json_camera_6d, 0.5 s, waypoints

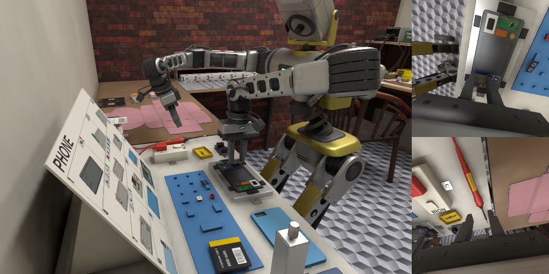R -104 -56 966, 32 83 46, -31 -37 88, 33. L 93 64 795, 0 92 39, -95 12 -28, 25. Base. Camera 409, 0 -92 -39
{"right": {"position": [-0.104, -0.056, 0.966], "rotation": [-0.896, 0.424, -0.134, -0.306, -0.368, 0.878], "gripper": 0.033}, "left": {"position": [0.093, 0.064, 0.795], "rotation": [0.307, 0.369, -0.877, -0.952, 0.118, -0.283], "gripper": 0.025}, "base": [0.000, 0.000, 0.000]}

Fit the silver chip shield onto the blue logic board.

{"right": {"position": [-0.104, -0.056, 0.966], "rotation": [-0.896, 0.424, -0.134, -0.306, -0.368, 0.878], "gripper": 0.033}, "left": {"position": [0.091, 0.075, 0.800], "rotation": [0.306, 0.373, -0.876, -0.952, 0.108, -0.287], "gripper": 0.022}, "base": [0.000, 0.000, 0.000]}
